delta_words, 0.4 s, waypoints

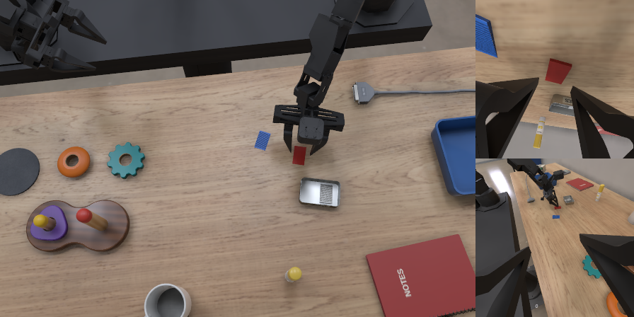R -297 654 454, 82 54 -20, -16 -13 -98, 66. L 125 861 327, -8 87 -49, 99 0 -15, 44. Camera 894, -2 94 34, 100 3 0

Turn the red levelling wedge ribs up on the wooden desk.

R right 0 tipaway 0 L right 2 down 18 tipaway 0
